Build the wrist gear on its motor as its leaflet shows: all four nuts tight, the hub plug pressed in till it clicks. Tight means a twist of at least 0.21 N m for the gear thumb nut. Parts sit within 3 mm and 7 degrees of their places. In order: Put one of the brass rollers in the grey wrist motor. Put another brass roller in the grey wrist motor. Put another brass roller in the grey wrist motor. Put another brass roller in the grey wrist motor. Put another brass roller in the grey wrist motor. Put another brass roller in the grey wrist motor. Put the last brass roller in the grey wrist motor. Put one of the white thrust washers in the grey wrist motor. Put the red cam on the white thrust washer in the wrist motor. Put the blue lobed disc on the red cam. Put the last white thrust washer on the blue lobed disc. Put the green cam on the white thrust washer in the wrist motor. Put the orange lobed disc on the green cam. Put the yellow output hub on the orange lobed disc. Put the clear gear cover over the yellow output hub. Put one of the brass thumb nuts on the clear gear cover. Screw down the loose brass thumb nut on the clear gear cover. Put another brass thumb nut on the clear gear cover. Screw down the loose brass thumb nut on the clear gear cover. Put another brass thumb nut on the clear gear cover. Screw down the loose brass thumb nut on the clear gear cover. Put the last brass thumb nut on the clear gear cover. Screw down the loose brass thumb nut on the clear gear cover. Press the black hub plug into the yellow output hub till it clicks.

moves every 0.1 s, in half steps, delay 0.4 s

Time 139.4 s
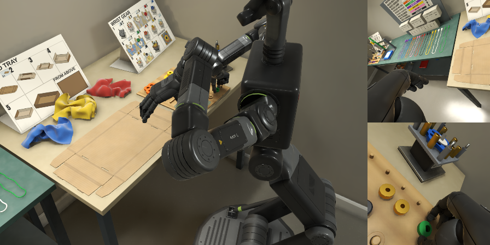C540 R534761627500600500542500591013t516530623i515573625m507544571r490540563l479540557e588690638 L483669466500600500600500507096t515512623i521394624m504394625r487393622l472396602e501640391

Rt501511497i503482496m500500497r500501497l500501498
Rm500500497l500501498
Rm500501498l500501498
hold
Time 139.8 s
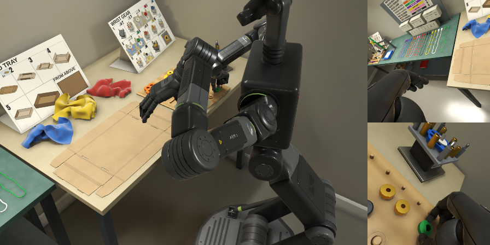C540 R533761627500600501542499591010t516532623i515570625m507544567r490540560l479540554e588691638 L483670466500600500600500507096t515512623i521394624m504394625r487393622l472396602e501640391

Ri503481495m500501499r499502499l500501499
hold
hold
R497504494
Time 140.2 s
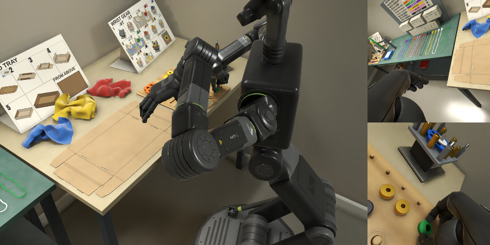C540 R533761627500600501542499591010t516532623i515570625m507545563r490541557l478541552e588691638 L483670465500600500600500507096t515512623i521394624m504394625r487393622l472396602e501640391

R497502494
R497498496
R497496496
R497490496t502513496i502483495
R498484498
R498472500i501487497
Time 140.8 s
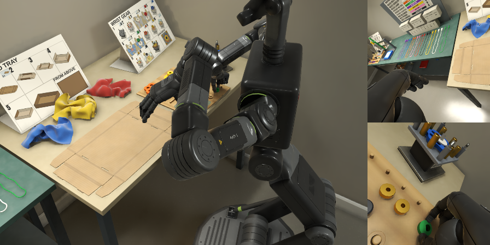C540 R533761626500600500542500591010t516532623i516569625m507545563r490542556l478542551e588691638 L483670466500600500600500507096t515512623i521394624m504394625r487393622l472396602e501640391

R499460504500496498500t500512496i501487496
R500438510500484498500
R499422518502468498500
R499418531501452496500t501514496i502487497
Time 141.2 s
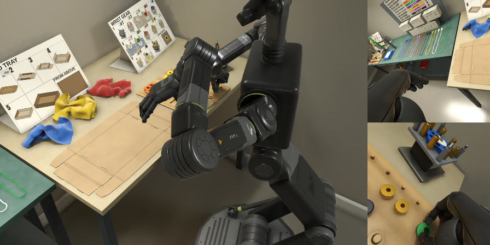C540 R533758626500600499542501591006t516533623i516563624m507545563r490542556l478542551e588689638 L483670466500600500600500507096t515512623i521394624m504394625r487393622l472396602e501640391

R501422540501440496500
R502436546501436496500
R503446548501436496500t502517495i502486496
R503458552503436495500
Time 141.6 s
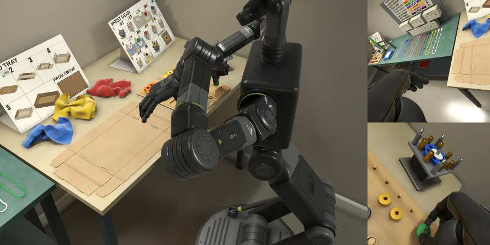C540 R533746629501600500527500596006t515532623i516562624m507545563r490542556l478542551e593674639 L483670466500600500600500507096t515512623i521394624m504394625r487393622l472396602e501640391

R504466554504436497500
R504472556504434497500
R504476554504436497500
R502482555504436497500
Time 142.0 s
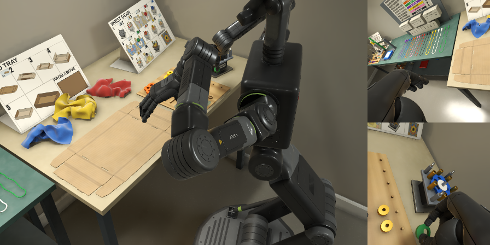C540 R534735637504600502489499599006t515532624i516561625m507545563r490542556l478542551e601652635 L483669466500600500600500507096t515512623i521394624m504394625r487393622l472396602e501640391

R502486557504436499500
R504490558504434499500
R504494556504434499500t503517494
R504498554504436499500
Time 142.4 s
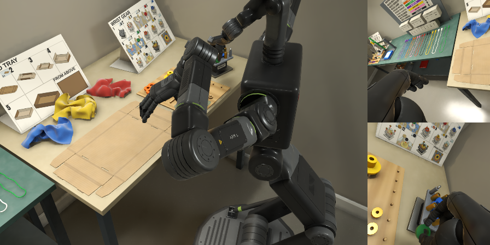C540 R535729648505600506446497584006t515532624i515561625m507545563r490542556l478542551e608633625 L483669466500600500600500507096t515512623i521394624m504394625r487393622l472396602e501640391

R502500555504436501500
R503502552505436503500
R503508550505436503500
R504514546504436501500
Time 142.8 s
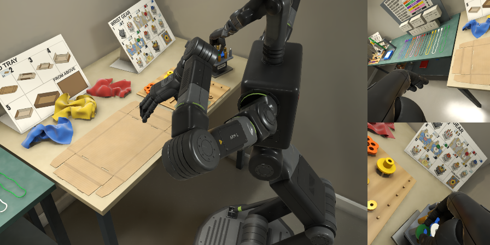C540 R536727661501599511411496546006t515532624i515561625m507545563r490542556l478542551e602622621 L483669466500600500600500507096t515512623i521394624m504394625r487393622l472396602e501640391

R504518542502436502500
R502526532502448502500
R500530522502464502500
R499520508500482502500
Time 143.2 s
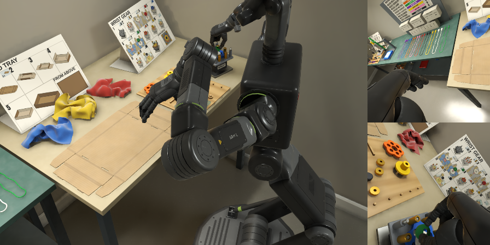C540 R536727671495599514401494508006t515532624i515561625m507545563r490542556l478542551e596625625 L483670466500600500600500507096t515512623i521394624m504394625r487393622l472396602e501640391

R498506500
hold
hold
hold
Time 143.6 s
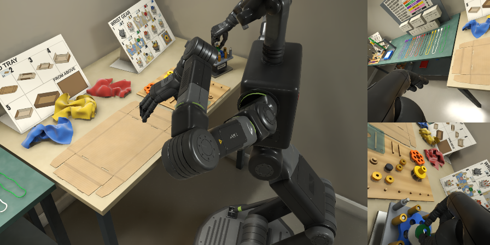C540 R537733679489599513404493472006t515532624i515561625m507545563r490542556l478542551e593636632 L483669466500600500600500507096t515512623i521394624m504394625r487393622l472396602e501640391

hold
R494496501499508484500
R488496502496516468500
R482494501493520459500
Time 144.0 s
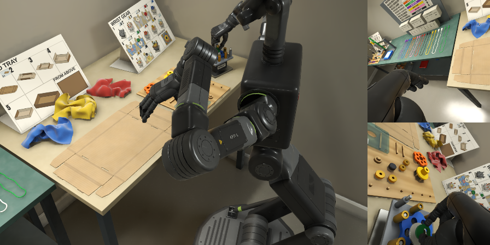C540 R537734679488599512405493469006t515532624i515561625m507545563r490542556l478542551e593638633 L483669466500600500600500507096t515512623i521394624m504394625r487393622l472396602e501640391

R482498499491518461500
R487498498495512474500
hold
hold
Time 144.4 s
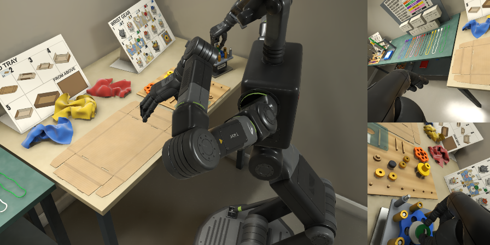C540 R537733679499599512403502474006t515532624i515561625m507545563r490542556l478542551e587634632 L483669466500600500600500507096t515512623i521394624m504394625r487393622l472396602e501640391

hold
hold
Rt503518494
hold
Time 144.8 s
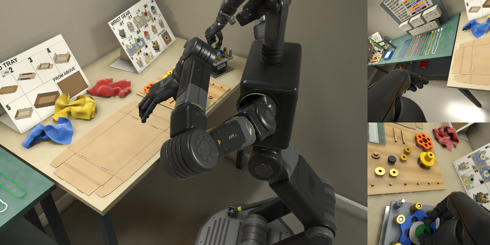C540 R535734679519598507404520482006t515532624i515561625m507545563r490542556l478542551e574631631 L482670466500600500600500507096t515512623i521394624m504394625r487393622l472396602e501640391

R495498497
hold
hold
hold
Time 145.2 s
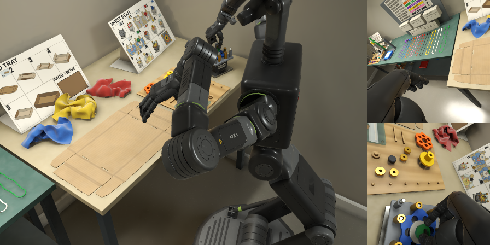C540 R536733679518598507403519482006t515532624i515561625m507545563r490542556l478542551e574631631 L483669466500600500600500507096t515512623i521394624m504394625r487393622l472396602e501640391

R500500498
R501502496502502502500
R503504495503502504500
R502504498
R498504500
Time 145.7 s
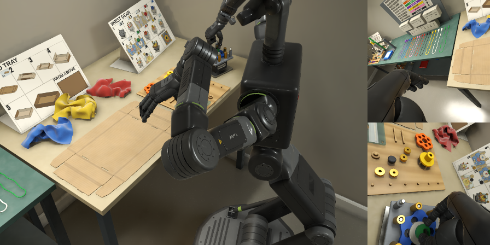C540 R535734679518598507403519482006t515532624i515561625m507545563r490542556l478542551e574631631 L483669466500600500600500507096t515512623i521394624m504394625r487393622l472396602e501640391

R496502503
R494502503497500496500
R494502503490500490500
R494502503483500487500
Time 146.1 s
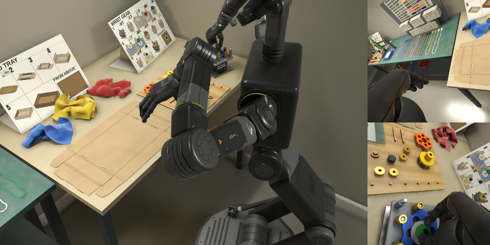C540 R536735679517598508403518483006t515532624i515561625m507545563r490542556l478542551e576631631 L483669466500600500600500507096t515512623i521394624m504394625r487393622l472396602e501640391

R494502503481500485500
R496504501485500486500
R496506499493500493500
R498504498
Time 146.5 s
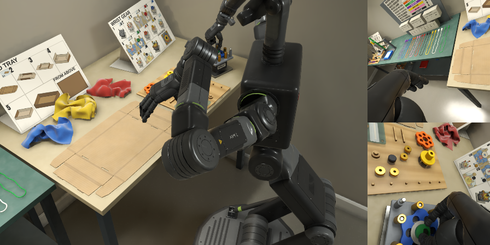C540 R535736679521598504404521482006t516532624i515561625m507545563r490542556l478542551e573633632 L483669466500600500600500507096t515512623i521394624m504394625r487393622l472396602e501640391

R500502498t501516495i503485495
hold
hold
hold
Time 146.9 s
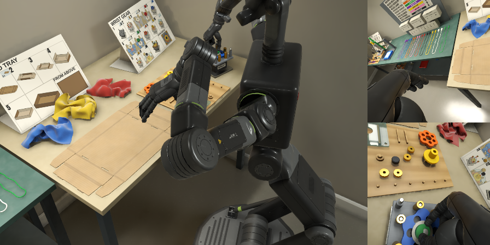C540 R535737680528596495406526480006t516532624i515561625m507545563r490542556l478542551e567638634 L482670466500600500600500507096t515512623i521394624m504394625r487393622l472396602e501640391

R498496498t501509498i500493498
Rt501500500i499500500
R500494498t501499500i500501500
R500492498t500498500i500502500
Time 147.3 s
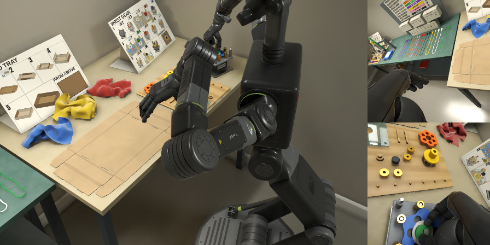C540 R535737680527596495405526480006t514532624i517560625m507545563r490542556l478542551e567638634 L483670466500600500600500507096t515512623i521394624m504394625r487393622l472396602e501640391

R500480498t500498500i501502500
R500466498500504500500t500497500i500503500
R498458498501520504500t500492500i500509500m500499504r500500503l501498502
R495460497503540508500t500491500i499509500m500499506r500499504l501498503
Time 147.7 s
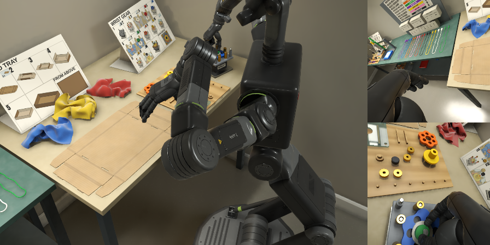C540 R535737680527596495405526480008t515531624i516562625m507545563r490542556l478542551e567637634 L483670466500600500600500507096t515512623i521394624m504394625r487393622l472396602e501640391

R493470495504552511500i499507500r501497504l501498506
R491478494506558511500m499500506r500499505
R491486494506562511500i499502500m499500506
R489486494508564511500r500500504l500500502
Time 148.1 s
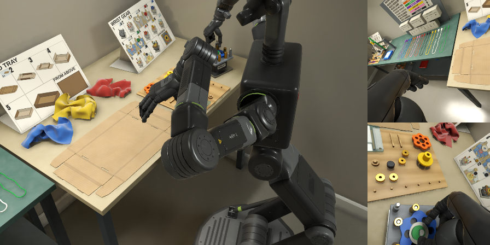C540 R535731680525597493404524489015t515525624i516568625m507544565r490542558l478541552e568633632 L482670466500600500600500507096t515512623i521394624m504394625r487393622l472396602e501640391

R488488492510562510500m500500502r500500502l500500502
R488490492512562508500m500500501r500500502
R490492492512562508500r500500502
R488492492513562506500l500500501
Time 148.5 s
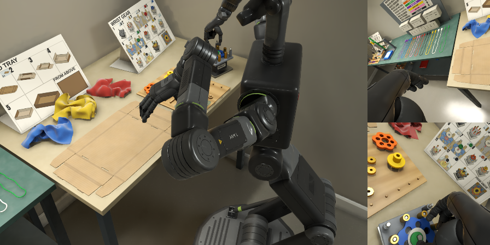C540 R533727679513598489406516530023t515520624i515573625m506544573r490541563l479539557e572625627 L483670466500600500600500507096t515512623i521394624m504394625r487393622l472396602e501640391

R488492492513560504500
R490494492513558504500
R495496495509538503500
hold
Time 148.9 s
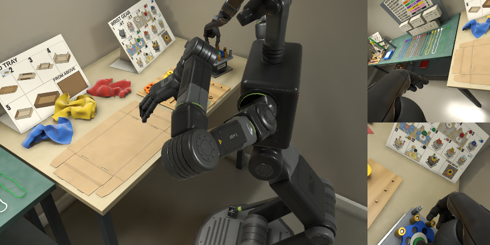C540 R530725677503600493428507569023t515520624i515574625m506543574r490540566l479539559e574618623 L483670466500600500600500507096t515512623i521394624m504394625r487393622l472396602e501640391

R498498500
hold
hold
hold
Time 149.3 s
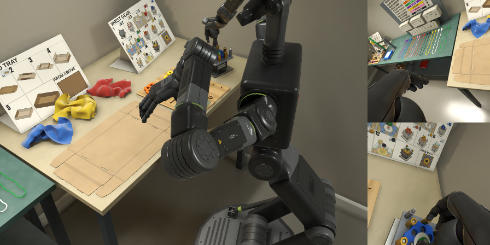C540 R529725676499600500454500589023t515520624i515574625m506543574r490540566l478539560e574615620 L483670466500600500600500507096t515512623i521394624m504394625r487393622l472396602e501640391

hold
R498498500
hold
R498498500
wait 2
Re509502503
Re519506507
Re530512511
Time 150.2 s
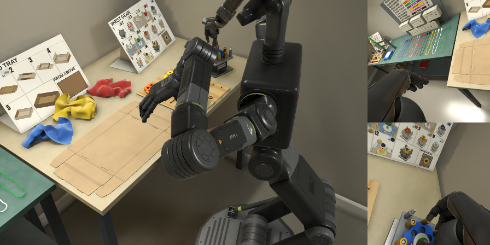C540 R529725677500600500454500589023t515520624i515574625m506543574r490540566l478539560e574615620 L483670466500600500600500507096t515512623i521394624m504394625r487393622l472396602e501640391

Re539516511
Re547520514
Re552526517
R500498500e558534518
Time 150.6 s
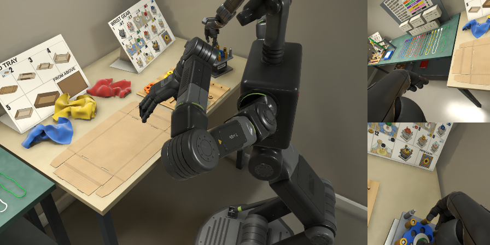C540 R529725677500600500454500589023t515520624i515574625m506543574r490540566l478539560e577616621 L483670466500600500600500507096t515512623i521394624m504394625r487393622l472396602e501640391

Re562542519
Re562548517
Re560552518
Re556556516
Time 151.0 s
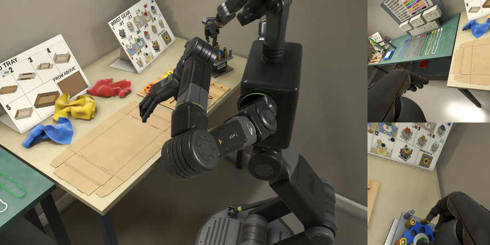C540 R529724677499600500454500589023t515520624i515574625m506543574r490540566l478539560e587621624 L483670466500600500600500507096t515512623i521394624m504394625r487393622l472396602e501640391

R498498498e552558515
Re545558512
Re538558509
Re534556508
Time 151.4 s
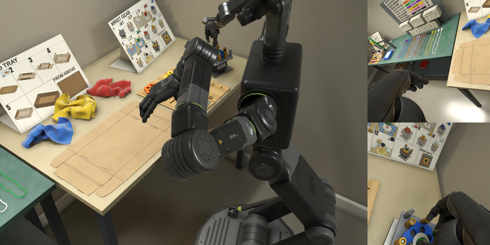C540 R529725677499600500454500589023t515520624i515574625m506543574r490540566l478539560e597629627 L483669466500600500600500507096t515512623i521394624m504394625r487393622l472396602e501640391

Re528554507
Re523550506
Re519550505
Re519544503
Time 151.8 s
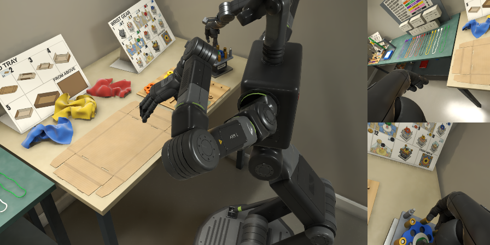C540 R529725677499600500453500589023t515520624i515574625m506543574r490540566l478539560e608644630 L483670466500600500600500507096t515512623i521394624m504394625r487393622l472396602e501640391

Re513546504
Re511536502
hold
hold
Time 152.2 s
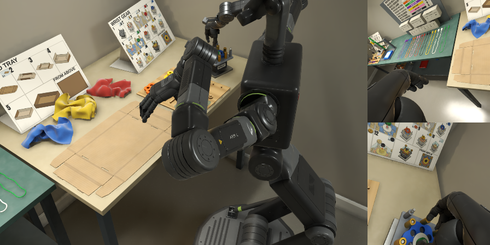C540 R529725677499600500453500589023t515520624i515574625m506543574r490540566l478539560e612651631 L483670466500600500600500507096t515512623i521394624m504394625r487393622l472396602e501640391

hold
hold
R477490486t500494500i500505500
R454482470500496500500t500489500i500511500
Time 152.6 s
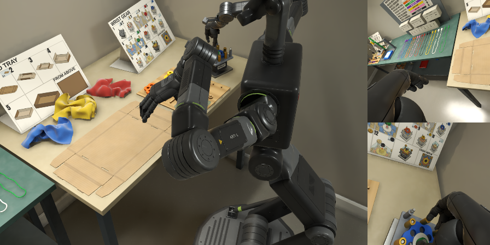C540 R529725677499600500453500588023t515520624i515574625m506543574r490540566l478539560e614658631 L483669466500600500600500507096t515512623i521394624m504394625r487393622l472396602e501640391

R429486454500492500500t500484500i500516500
R413494445502492498500t500482500i500518500
R401504437500492498500t500481500i500517500
R399508435500490500500t500485499i500514499
R398512433500490500500
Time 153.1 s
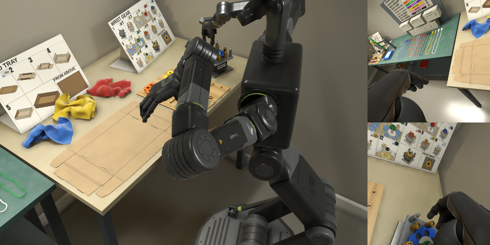C540 R522722672499600500451500587038t515510625i515584625m506544574r490540566l478539560e610660633 L483669466500600500600500507096t515512623i521394624m504394625r487393622l472396602e501640391

R398516431500492500500
R398520433500492500500
R399524435502492500500
R401528437502492500500e400544498
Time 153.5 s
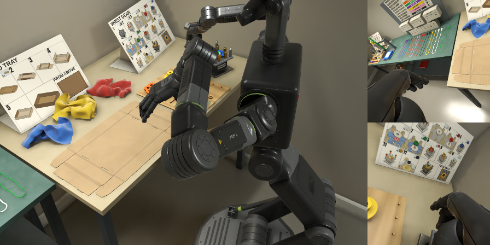C540 R504724661500600500446500584066t515491624i515602625m506544574r490540566l478539560e599667638 L483670466500600500600500507096t515512623i521394624m504394625r487393622l472396602e501640391

R403534436500492500500
R403538436500490502500
R407546437500490500500
R417554444500492500500
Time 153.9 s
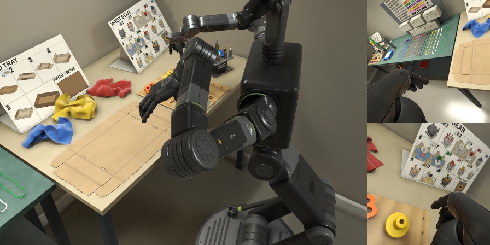C540 R484728647501600500442500581069t515490624i515604624m506544574r490540566l478539560e579679641 L483670466500600500600500507096t515512623i521394624m504394625r487393622l472396602e501640391

R428562452500494500500
R449566465500494502500
R470560479
R488538492
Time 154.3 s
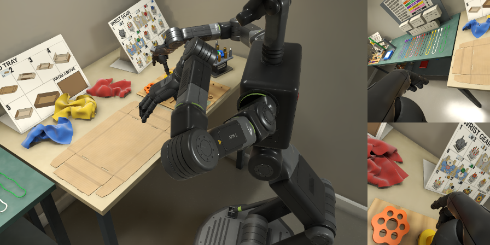C540 R462739633501600500436501577069t515490624i515604624m506544574r490540566l478539560e555690636 L482670466500600500600500507096t515512623i521394624m504394625r487393622l472396602e501640391

hold
hold
hold
hold
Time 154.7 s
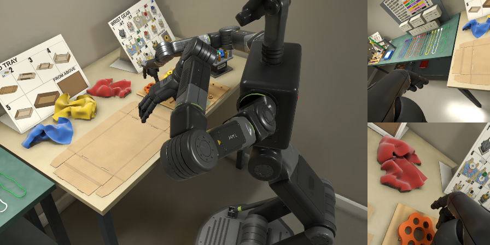C540 R455750628501600500434501575069t515490624i515604624m506544574r490540566l478539560e548695632 L482670466500600500600500507096t515512623i521394624m504394625r487393622l472396602e501640391

R500498498
R500502498
R502518500500498500500
R502536500
R502544500
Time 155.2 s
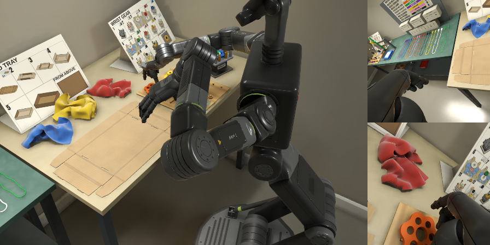C540 R455751628500600500434500575069t515490624i515604624m506544574r490540566l478539560e548696631 L482670466500600500600500507096t515512623i521394624m504394625r487393622l472396602e501640391

R502536500502500500500e497508494
R502520500
hold
hold
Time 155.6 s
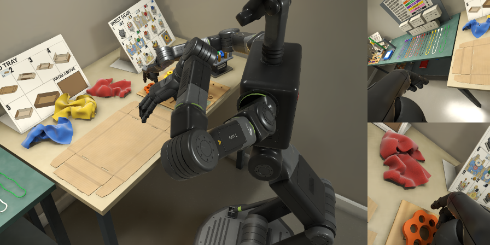C540 R455757628500600500434500575069t515490624i515604624m506544574r490540566l478539560e548699631 L482670466500600500600500507096t515512623i521394624m504394625r487393622l472396602e501640391

R500498500
hold
Rt500507501i500492501
hold
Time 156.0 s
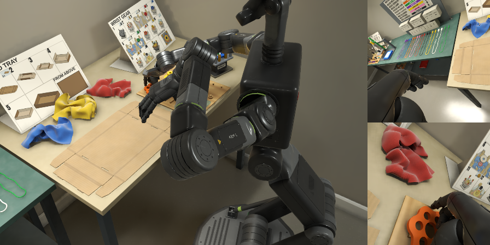C540 R455760628500600501434500575069t515490624i515604624m506544574r490540566l478539560e547699630 L482670466500600500600500507096t515512623i521394624m504394625r487393622l472396602e501640391

Ri500493501
Rt500504500i500495500
Rt500503500i500495500
Rt500501500i500501500
Rt500507501i500494501m500500499r500500499l501500499
Rt501515502i501485502m500500497r500500497l501500497
Rt501521501i501478501
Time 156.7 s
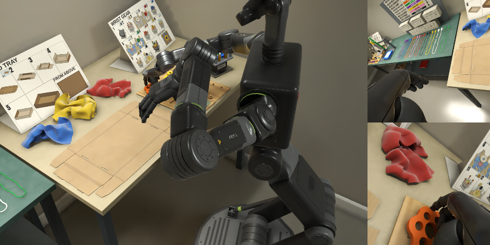C540 R455759628500600501434500575057t515497625i515595625m506544574r490540566l478539560e547699630 L482670466500600500600500507096t515512623i521394624m504394625r487393622l472396602e501640391

Rm500500497r500500497
Rm500500497r500500497l500500498
Rm500500497l501500498
Ri501479500m500500497r500500497l501501498
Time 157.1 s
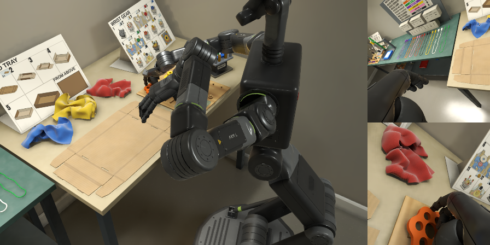C540 R455759628500600501434500575055t515499625i515594626m506544573r490540565l479539559e547699630 L482670466500600500600500507096t515512623i521394624m504394625r487393622l472396602e501640391

R502498500m500500497r500500497l500501498
hold
R504498499t500520500i501480500m500500497r500501497l500500498
hold
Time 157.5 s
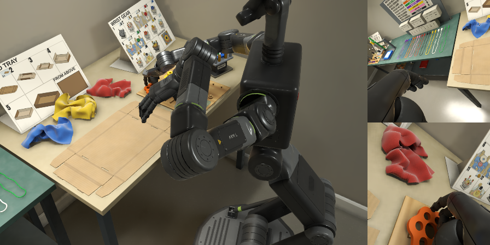C540 R455759628500600501433500575054t515500625i515593626m506544568r490540561l479540555e547699630 L482670466500600500600500507096t515512623i521394624m504394625r487393622l472396602e501640391

Rt500521501m500501497l500501498
R500498500
R500496502r499501499
R502476502
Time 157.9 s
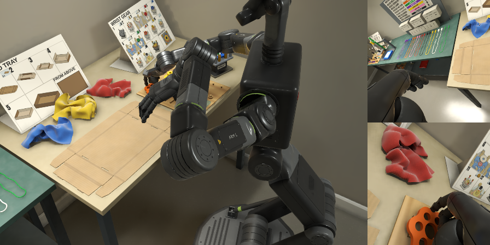C540 R455759628500600501433500575054t515499625i515592626m506544565r490541558l479540553e548699630 L482670466500600500600500507096t515512623i521394624m504394625r487393622l472396602e501640391

R509452506500498500500
R527430515500496500500r500501499
R550418528500494500500
R573416542500494500500
R589422551498492500500
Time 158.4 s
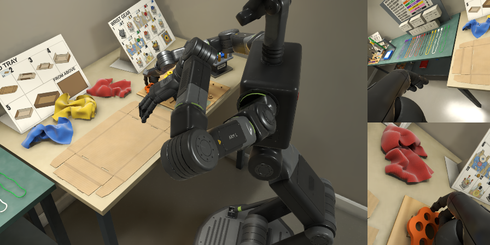C540 R456757628500600501433500575055t515499625i515592626m506545563r490542557l478541552e549697631 L482670466500600500600500507096t515512623i521394624m504394625r487393622l472396602e501640391

R598436558498490500500
R604444560500490500500
R607452564500490498500
R607460562500492498500
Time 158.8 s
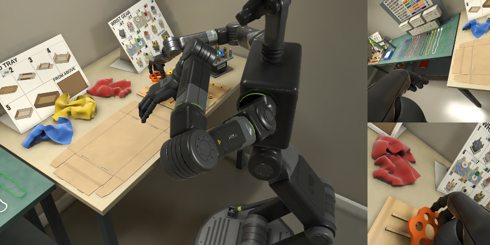C540 R467741635500600501431499572054t515499625i515592626m506545563r490542556l478541551e564688638 L482670466500600500600500507096t515512623i521394624m504394625r487393622l472396602e501640391

R609466566500492498500
R611472565500490500500
R613478565500490500500e603432465
R611484563500490500500e589444462
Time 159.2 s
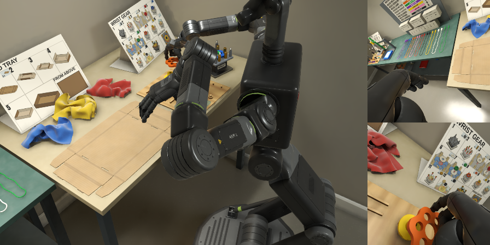C540 R488730648500600501426500567054t515499625i515592626m506545563r490542556l478541551e588675640 L483670466500600500600500507096t515512623i521394624m504394625r487393622l472396602e501640391

R611492565500490500500
R605500564500490500500
R596518558500492498500
R578526547500492498500
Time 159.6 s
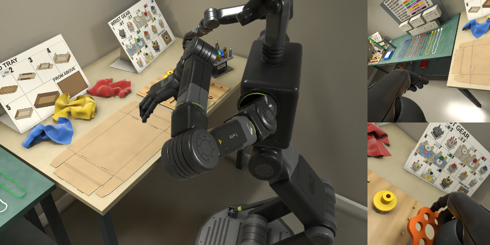C540 R511726661500600501421499562054t515499625i515592626m506545563r490542556l478541551e609661634 L483670466500600500600500507096t515512623i521394624m504394625r487393622l472396602e501640391

R552538531
R526540518
R507528505
hold
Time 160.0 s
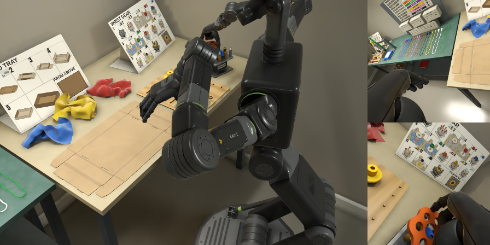C540 R532727674500600501418499557054t515499625i515592626m506545563r490542556l478541551e619654628 L483669466500600500600500507096t515512623i521394624m504394625r487393622l472396602e501640391

hold
hold
R498498498500498500500
hold
